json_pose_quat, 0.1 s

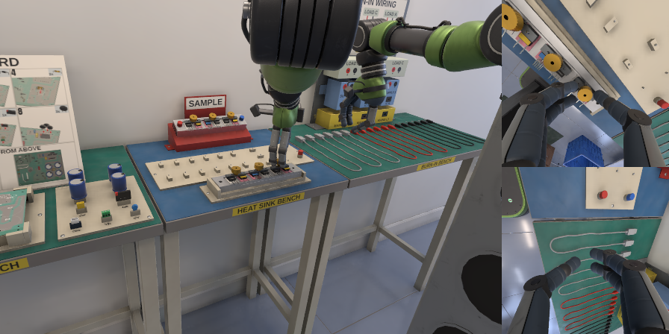R 432 -263 119, 34 -4 -94, 94 10 33, 13, tips 0 -16 146, 12 15 147, -12 14 146. L 420 -24 59, -1 0 -100, 69 -73 -1, 24, tips 0 21 145, 12 -20 146, -12 -20 146. Base. Camera -190 427 392, 77 -46 -43, -48 -87 7
{"right": {"position": [0.432, -0.263, 0.119], "rotation": [0.140, 0.664, 0.728, 0.101], "gripper": 0.013, "thumb": [0.000, -0.016, 0.146], "index": [0.012, 0.015, 0.147], "middle": [-0.012, 0.014, 0.146]}, "left": {"position": [0.420, -0.024, 0.059], "rotation": [0.001, -0.929, -0.369, 0.004], "gripper": 0.024, "thumb": [0.000, 0.021, 0.145], "index": [0.012, -0.020, 0.146], "middle": [-0.012, -0.020, 0.146]}, "base": [0.000, 0.000, 0.000]}

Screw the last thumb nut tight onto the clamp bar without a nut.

{"right": {"gripper": 0.014, "index": [0.012, 0.015, 0.146], "middle": [-0.012, 0.015, 0.146]}, "left": {"position": [0.421, -0.025, 0.059], "rotation": [0.000, -0.925, -0.380, -0.001], "middle": [-0.012, -0.019, 0.146]}}
